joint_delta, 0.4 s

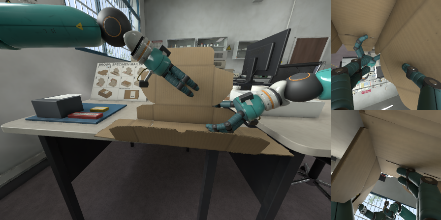R joints 77 70 -66 97 -41 33 -10, 548 -98 34, 17 85 -49, -93 -3 -36, 60, tips 0 -44 145, 12 31 145, -12 35 146. L joints 91 62 -60 115 -110 39 92, 553 -13 148, 38 -73 -57, 92 33 19, 71, tips 0 45 145, 12 -43 146, -12 -43 146. Torso joints 369. Base. Head 7 18. Camera 185 11 185, 94 11 -31, 12 -99 0

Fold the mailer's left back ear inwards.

R495498496501488490489497t500506500i500505501m500500500 L468594489586557468455501t500500500i500500500m500500500 B500500500 E500500
